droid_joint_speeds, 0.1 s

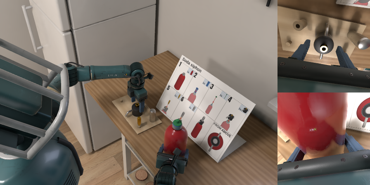R joints 48 3 -79 64 -137 7 5, 536 190 64, 47 82 -32, 87 -50 1, 91. L joints 35 63 -38 79 -111 86 21, 449 490 64, 0 0 -100, 26 -96 0, 72. Torso joints 436. Base. Camera 210 -507 1075, 18 72 -67, 97 -24 0

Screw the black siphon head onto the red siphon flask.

[0.00, 0.00, 0.00, 0.00, 0.00, 0.00, 0.00, 0.27, -0.05, -0.07, -0.05, -0.11, -0.05, -0.13, -0.04, 0.35, 0.000, 0.000, 0.000, 0.00]
